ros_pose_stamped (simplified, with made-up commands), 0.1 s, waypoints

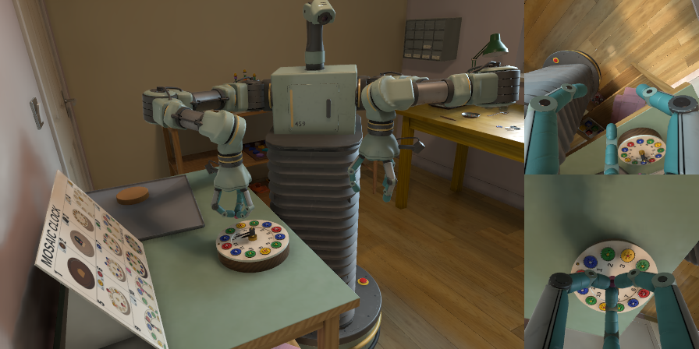R 492 -168 892, -1 0 -100, -49 87 0, 8, tips 0 -11 132, 11 7 132, -11 6 132. L 410 189 947, 0 0 -100, 90 44 0, 80, tips 0 48 147, 42 -24 147, -41 -24 146. Base. Camera 1308 113 1368, -89 -22 -39, -21 97 -6
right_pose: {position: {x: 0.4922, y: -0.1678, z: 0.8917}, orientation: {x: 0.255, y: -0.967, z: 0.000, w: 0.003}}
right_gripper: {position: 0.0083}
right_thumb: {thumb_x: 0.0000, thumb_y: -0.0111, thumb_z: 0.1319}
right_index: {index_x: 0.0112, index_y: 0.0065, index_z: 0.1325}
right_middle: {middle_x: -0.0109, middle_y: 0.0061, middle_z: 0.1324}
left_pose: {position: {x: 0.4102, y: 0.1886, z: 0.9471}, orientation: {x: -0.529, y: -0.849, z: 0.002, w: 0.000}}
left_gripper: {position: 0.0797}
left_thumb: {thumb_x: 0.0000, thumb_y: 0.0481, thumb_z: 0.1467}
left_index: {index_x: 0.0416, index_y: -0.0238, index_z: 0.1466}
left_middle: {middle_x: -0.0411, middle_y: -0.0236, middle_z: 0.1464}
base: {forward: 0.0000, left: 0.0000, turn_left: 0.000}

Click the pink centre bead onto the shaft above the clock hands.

right_pose: {position: {x: 0.5052, y: -0.1321, z: 0.8877}, orientation: {x: 0.240, y: -0.971, z: -0.001, w: 0.001}}
right_gripper: {position: 0.0000}
right_thumb: {thumb_x: 0.0000, thumb_y: -0.0079, thumb_z: 0.1298}
right_index: {index_x: 0.0087, index_y: 0.0035, index_z: 0.1304}
right_middle: {middle_x: -0.0078, middle_y: 0.0040, middle_z: 0.1299}
left_pose: {position: {x: 0.4101, y: 0.1886, z: 0.9471}, orientation: {x: -0.529, y: -0.849, z: 0.005, w: -0.004}}
left_gripper: {position: 0.0798}
left_thumb: {thumb_x: 0.0000, thumb_y: 0.0484, thumb_z: 0.1463}
left_index: {index_x: 0.0413, index_y: -0.0236, index_z: 0.1469}
left_middle: {middle_x: -0.0407, middle_y: -0.0230, middle_z: 0.1464}
base: {forward: 0.0000, left: 0.0001, turn_left: 0.001}
